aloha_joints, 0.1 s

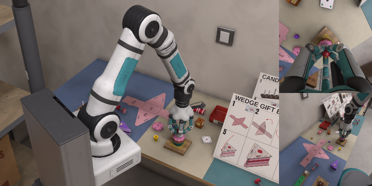R joints -1 26 126 0 29 168, 476 10 98, 0 0 -100, -97 -23 0, 23, tips 0 -18 147, 18 -6 146, 11 16 148, -11 16 147, -18 -6 147. Torso joints 738. Base. Camera -401 -798 1190, 50 62 -60, 78 -62 1
[-0.020, 0.448, 2.195, 0.003, 0.498, 2.930, 0.14, 0.000, -0.018, 0.147, 0.018, -0.006, 0.146, 0.011, 0.016, 0.148, -0.011, 0.016, 0.147, -0.018, -0.006, 0.147, 0.738, 0.000, 0.000, 0.000]

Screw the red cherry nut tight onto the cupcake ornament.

[-0.019, 0.447, 2.196, 0.001, 0.500, 2.904, 0.15, 0.000, -0.019, 0.147, 0.019, -0.006, 0.146, 0.012, 0.016, 0.148, -0.012, 0.016, 0.147, -0.019, -0.006, 0.147, 0.738, 0.000, 0.000, 0.000]
